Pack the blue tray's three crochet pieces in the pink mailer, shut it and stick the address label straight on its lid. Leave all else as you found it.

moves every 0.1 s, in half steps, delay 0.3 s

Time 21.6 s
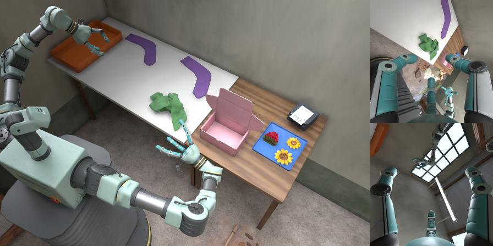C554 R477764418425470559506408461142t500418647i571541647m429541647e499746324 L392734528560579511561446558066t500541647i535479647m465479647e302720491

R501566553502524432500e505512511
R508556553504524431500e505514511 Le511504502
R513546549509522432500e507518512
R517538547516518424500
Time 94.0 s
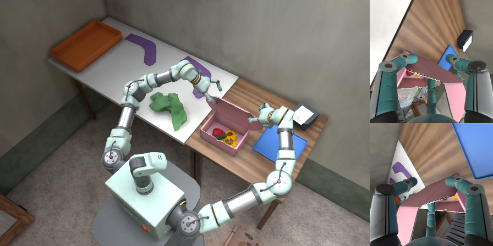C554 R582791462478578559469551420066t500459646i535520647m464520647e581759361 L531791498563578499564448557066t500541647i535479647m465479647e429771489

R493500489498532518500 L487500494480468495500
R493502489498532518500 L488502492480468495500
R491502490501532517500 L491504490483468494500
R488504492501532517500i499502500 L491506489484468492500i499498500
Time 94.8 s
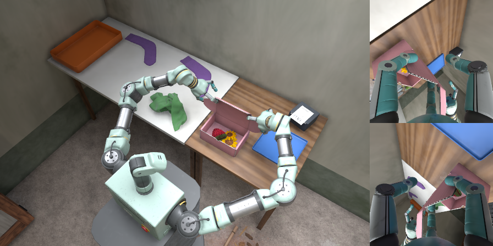C554 R582793459484575564431538438066t500459646i537519647m465522647e584760353 L528793496566575507534462586066t500541647i536481647m465479647e424775490

R477508499503538503500i498503500m500498500 L503508480497462495500i498497500
R475508500502538501500 L505508479499462497500
R472508503503536505500 L508508475497464497500
R471508505503532510500 L510510476491468495500
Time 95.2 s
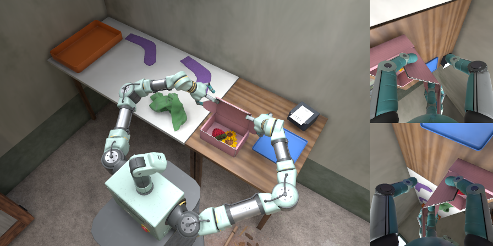C554 R580794457493573568417533455066t500459646i536520647m465521647e584760349 L527794494566573516514467593066t500541647i536480647m464480647e423776491

R473510506502518513500 L511510479489482494500
R477508507499502515500m499500500 L512508483487500496500
R480506508496484513500 L511504487488516498500m500499500
R485502508496474511500i498502500 L510502491487528500500
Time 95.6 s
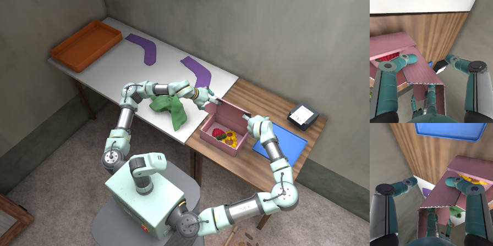C554 R576796457505573569409531474065t500459646i536521647m465520646e583756348 L529796491563572528493469595066t500541647i536479647m464480647e427775490

R485500508495466509500m500501500 L507500492489534501500
R487500506497464509500i498503500 L506500494489536501500i498497500
R485498506499464508500 L505498491492536497500
R487498502502464507500 L503498491495536496500
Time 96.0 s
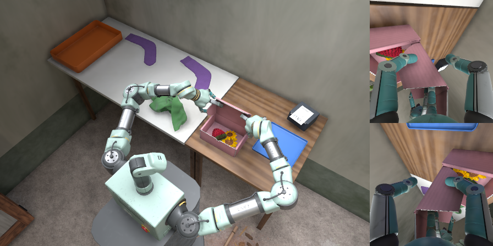C554 R573797458496574567408524469066t500459646i536520647m465520646e584758350 L531797488565573520498476597066t500541647i536480646m464480647e428778490

R485496499505464504500 L502498488498536493500
R485496499506464502500 L499498489501536492500
R485496499508464501500 L499498489503536492500
R484496499508464501500 L499496489503536492500
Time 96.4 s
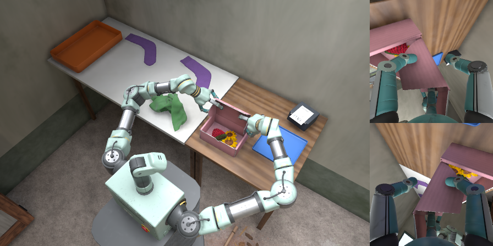C554 R570798459479574564416519450066t500459646i536521647m465520646e584762353 L532798486567574501519481596067t500541647i536479647m464479647e428781490

R484498499509464499500 L500498487503536491500i497499500
R484500497511466499500i498501500 L500498487506534489500
R482504492515472492500 L495504484513526487500
R480510483522482486500i498500500 L488510479520518484500
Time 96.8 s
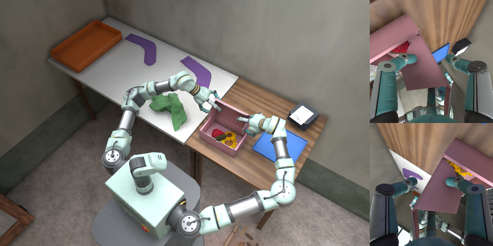C554 R568798459465571560428521434066t500459646i536522647m465520646e585766355 L532798484569571487538479590067t500541647i536478647m464479647e427783491

R480514478528490480500 L483516475525510481500i498500500
R481516477530494479500 L481516475530506479500
R480516478530496479500i498500500 L481518475530504479500i498501500
R482518479529496478500 L482520477530504479500
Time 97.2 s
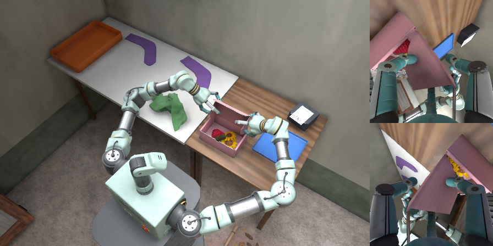C554 R565798457457568559442529424066t500459646i536522647m465520646e586770354 L532798481571568480551470580066t500541647i535478647m464479647e426786491

R482522479529496478500i498499500 L484522480530504481500i499501500
R484522480529496478500e508528450 L485522482530504481500
R487522483528496480500i499499500 L486522485528502480500
R488522485525498481500 L487522487525502481500t500498499i500501500
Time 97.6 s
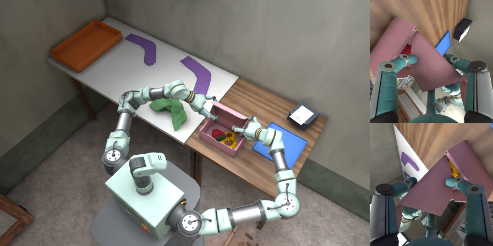C554 R563802454464562570449549429066t500459646i535522647m465520646e588774344 L530802477578562489549450571066t500542647i534479647m464479647e419792491

R491522489525498483500t500502500 L489522490525502483500
R491520489525498483500 L488522492525502483500t500497499
R493518489525498483500t500503500 L490520492525500483500t500497500
R491516489525500481500i500499500 L490518492525500481500
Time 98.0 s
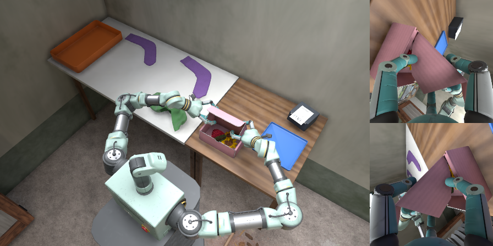C554 R561806451470554578458566438066t500458647i535521647m465520646e590778336 L528805475585553498543433560066t500542647i535479647m464479647e413797491

R491514490527500482500t500503500 L491512490526500479500
R491512490530500481500 L491510490528500480500t500497500
R491508490530500479500i501502500 L491508490529500478500i501498501
R490506492530500479500 L493508489530500479500i502497501
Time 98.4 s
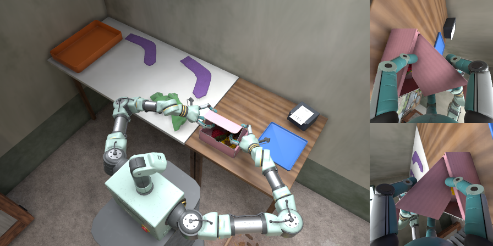C554 R561809449475545586466579449066t500458647i534520646m465520646e590783331 L526809473589545505537421549066t500542647i535480646m464479647e409803490

R490506492530498481500i503504501 L495506490528502480500i503497501e496580475
R490506492527498484500i503505501 L498504489526502479500i503496501e511626455
R491506495524500485500i503505501 L497504490523502482500i503496501e526664431
R493504496519500487500t500502499i503505501 L496506494518500485500i502496500e535670415
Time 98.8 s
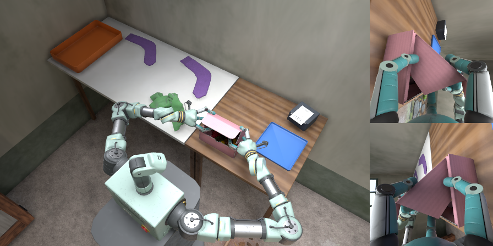C554 R560810448480533592477590463063t500459647i533517646m465520646e590790326 L525810472594532512526410535064t500541647i533482646m464479647e406810488

R497504497516500491500i502506501 L496506501512498489500t500499499i500496500e534638419
R498502499i502506501 L494506504507498492500
Ri502506501
Rt500501500 Li500496501
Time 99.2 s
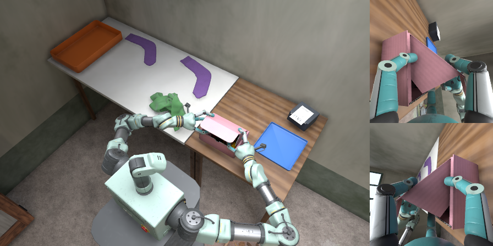C554 R558811446482521596486596477064t500460647i535518646m465520646e589799323 L525811470597521514517404521066t500540647i537480647m464479647e409831479

Ri502506501 L499500502i500495501
Ri502507501 Lt500500501
R499498502t500497500i505508501m497502500
R499490502t500487500i513514500m490506500 Li500495500
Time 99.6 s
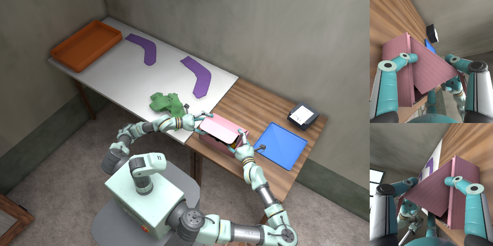C554 R558811446482517597489597481065t500460646i535519646m465520646e588802322 L524811470597517516514402517065t500540646i536481646m464479647e411841473

R501480498t500479499i521518499m485508500
R504468482t500484500i522518498
R506460462t500494500i518515497m493504500 Lt500500499
R509448437i507505498 Li500495500
R510442421i495494501
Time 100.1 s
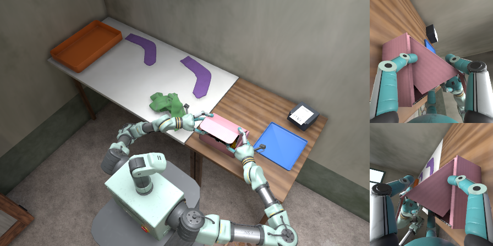C554 R558810446482517597489598481086t500448647i544525647m457525647e588801322 L524811470597516516514402517066t500541647i536480647m464479647e411841473

R519440420498500499500i492491502
R531440426i493493501
R531446445491506501500
R522454467478512503500 Li499494501
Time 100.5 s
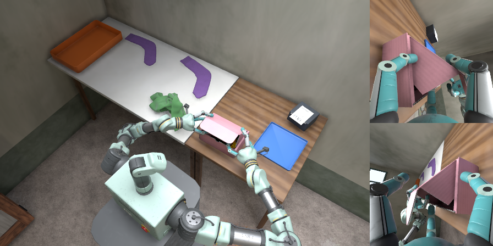C554 R560802437482517597488597480107t500442647i558536645m450529647e588794313 L524811470597516516514402517066t500541646i536480646m464479647e411841473

R506462489467516504500i499499500
R498466499461520504500e506452527 Lt500500501
R494466504459522503500
R496466505459522503500
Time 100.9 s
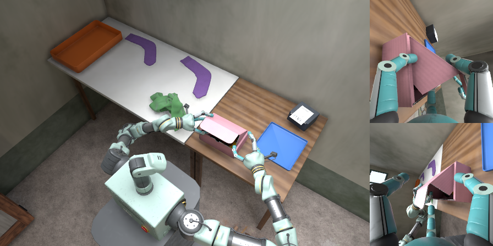C554 R565794426485522596487596476101t500442647i551530646m450529647e585784301 L524811470597516516514402517066t500541646i536480646m464479647e411841473

R496466505459522503500 Lt500499500
R497468503460522506500
R494468506460522506500
R488470511458522505500 Lt500498500
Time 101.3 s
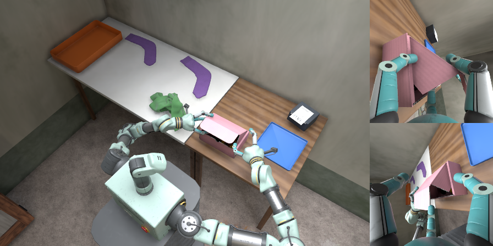C554 R565789426495544590481588456100t500442647i551529646m450529647e586775308 L524811470597516516513402517066t500542647i535480647m464479647e411841473

R475476519459520503500 Li500495500
R456482530461520504500 Lt500498499
R439490543463520502500
R425496553463520502500 Lt500499499
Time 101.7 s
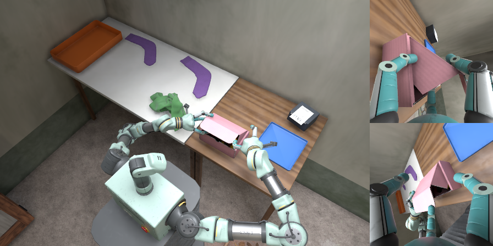C554 R564785427504564577472575440100t500442647i551529646m450529647e586763319 L524811470597516516513402517066t500541647i535479647m464479647e411841473

R416498560463520502500
R412500561463520504500 Li500495500
R411502563463520504500
R412502561463520502500 Lt500499500
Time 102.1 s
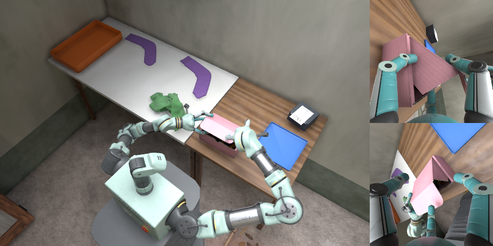C554 R558783431510578562464561429100t500442647i551529646m450529647e582749338 L524811470597516516513402517066t500541646i535479647m464479647e411841473

R417506558465518503500
R426512549470516502500
R444524534478510503500 L500496500
R466536518487506500500 L498486499
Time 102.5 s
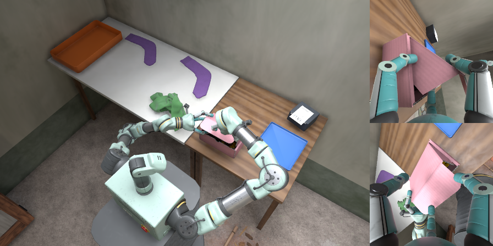C554 R541784442514591538452540422100t500442647i551529646m450529647e570738362 L524811471597516516514402517066t500541646i535479647m464479647e411841473

R483542507e499516521 L489474496
R492544499 L469462492t500500501
R492534497500500500500 L445452488i500501500
L425446483t500501500i500504500
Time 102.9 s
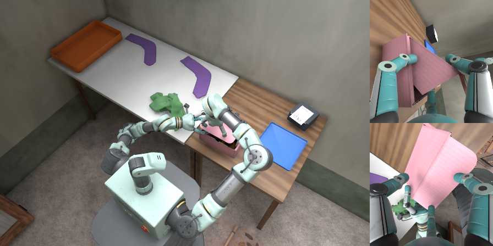C554 R531788448515596523446528421100t500442647i551529646m450529647e559735377 L524810471597517516514402517066t500541646i536478647m464479647e412841474

L413440488i500504500
L410438499499500502500i500503500
R498498499 L434452520494504506500
L479476544484508516500
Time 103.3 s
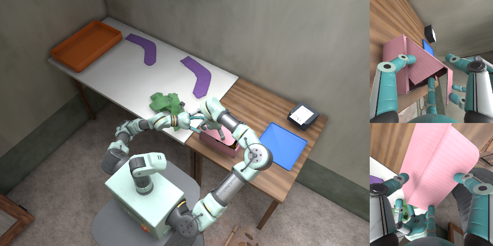C554 R530795448516596522445527421100t500442647i551529646m450529647e560737378 L517804469597517516514403518067t500541647i536476647m464479647e407836476

L523496558474512521500
L546506564468514525500
Rm499501500 L555512563468516527500
L557514563468516527500
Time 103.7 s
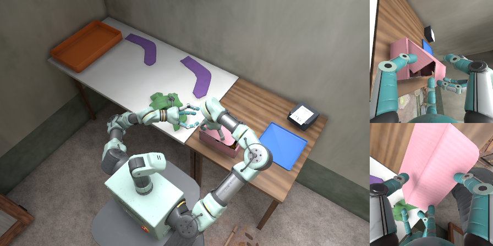C554 R530795448516596523446527421100t500442647i551529646m450529647e560737378 L505796471597521514518404521066t500541646i536479647m464479647e397827480

L557514563468514527500
L557514563468514527500
L557512562468514527500
L557514562468514527500
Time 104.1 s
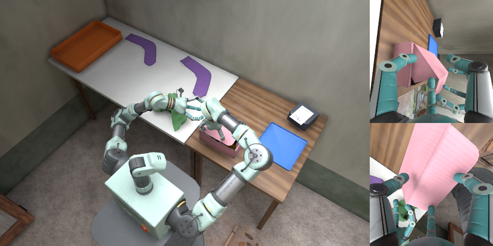C554 R530795448515596523446527421101t500442647i551529646m449529647e561737378 L514798481593537500535413536066t500541646i536479647m464479647e405820485

Rm501500500 L556514559470514528500
L555514555470512526500
L550514538473512525500
L542514519476510521500
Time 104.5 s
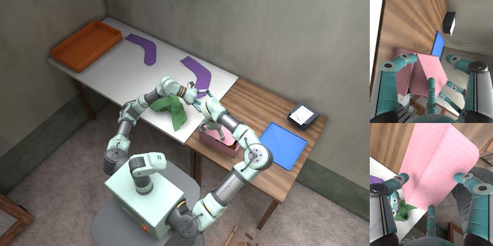C554 R530795448516596523446527421101t500442647i551529646m449529647e560737378 L525802492585550483552429548066t500541646i536479647m464479647e419811488

L537516498479508518500
L533516484480508516500
L534518475480508516500
L533518471480508516500
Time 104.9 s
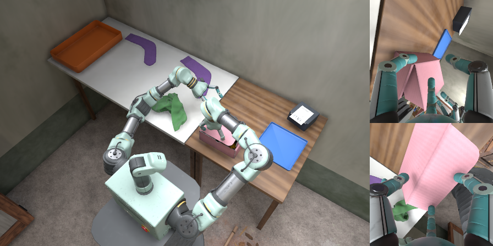C554 R530795448515596522446527421101t500442647i551529646m449529647e560737378 L534805498575558467565446554066t500541646i536479647m464479647e434801488

L534518469482508517500
L532520469482508517500
L527518469484508516500
L520516471488506511500
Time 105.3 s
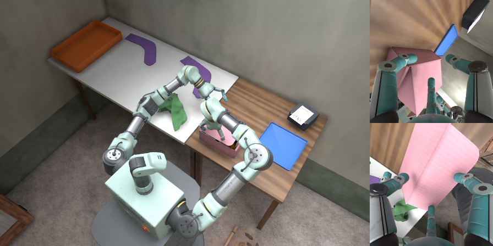C554 R530795448516596523446527421101t500442647i551529646m450529646e560737378 L540809495567560456573460556066t500541646i536479647m464479647e444797486

L510514470492504506500
L503510472
Rm501499500 L498508476
hold
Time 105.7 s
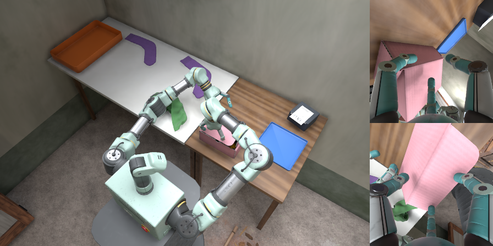C554 R530795448516596523446527421101t500442647i551529646m449529646e560737378 L545812489559561447579473556066t500541646i536479647m464479647e454794482

hold
hold
hold
R497502501503500497500 Li499499500
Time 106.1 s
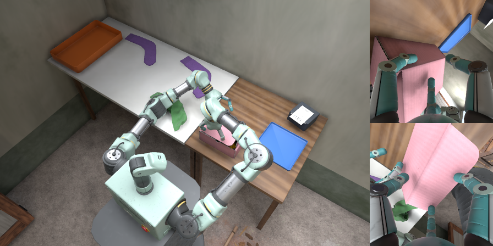C554 R530795448516596522446527421100t500442647i551529646m450529646e560737378 L545814485558561446579474556066t500541646i536480647m464479647e453796482

R499508502508502494500
R501516504511502493500 L498496499i499498500
R506522508508502494500
R510526514501502498500m500499501
R513528519494500504500
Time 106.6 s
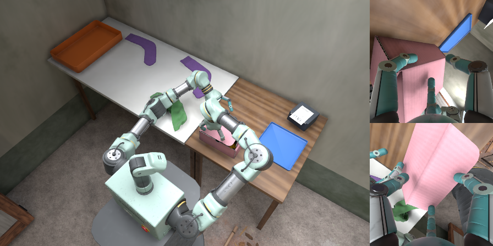C554 R530796448517596524446529421100t500442647i551529646m450529646e561737378 L545814485558561445579474555066t500541646i536480647m464479647e453796482

R512524521489500507500 Li498498500
R511518518487500508500
R509512516487500508500
R508510515487500508500m501497500
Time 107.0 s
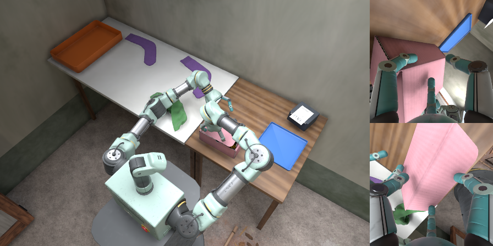C554 R532800450518595526446531422101t500442647i551529646m450530647e562740379 L545814485558561445579474555066t500541646i536480647m464479647e453796482

R508510515487500508500i499499501
R506510515487500508500
R506510513489500509500m501496500
R506510513489502509500
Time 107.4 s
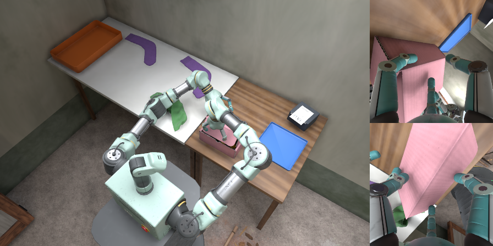C554 R533803453513597519444523420101t500442647i550530646m450530647e561743382 L545814485558561445579474555066t500541646i536480647m464479647e453796482

R507508511489502509500
R505508510489500507500m500497500 Li498498499
R502504507492500504500
R501502504i500498500
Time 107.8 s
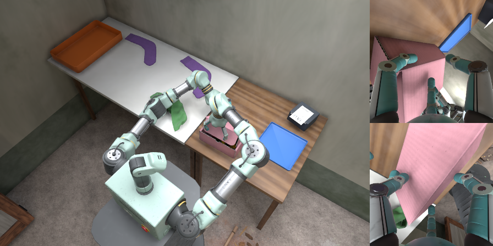C554 R535805455507599510443512419101t500442647i550530647m450529647e560745386 L545814485558561445579474555066t500541646i536480647m464479647e453796482

Li498497500
Rm500497500
hold
hold
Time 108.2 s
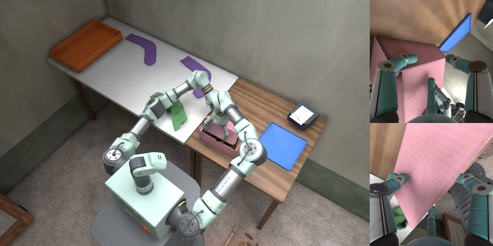C554 R536806456503600505443506418100t500442647i550529647m450529647e558746388 L545814485558561445579474555066t500541646i535480646m464479647e453796482

R496512499503500497500 Li498497501
R495522496508500494500
R496528494511500491500i500499499
R496524494514500490500t500501500
